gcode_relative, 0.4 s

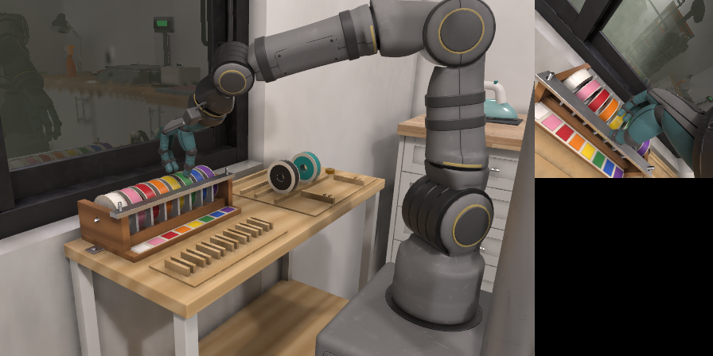R 482 152 103, 9 -2 -100, 100 -2 9, 26, tips 12 20 104, 18 58 105, 3 58 105. Base. Camera -76 667 322, 55 -78 -30, -81 -58 2

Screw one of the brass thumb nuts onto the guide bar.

G91 G1 X0.0 Y0.0 Z0.0 A0.0 B0.0 C0.0 S52.4
M100 (thumb) -0.3 -27.6 -0.5
M100 (index) -4.8 29.0 -1.3
M100 (middle) 2.0 -21.4 -33.7
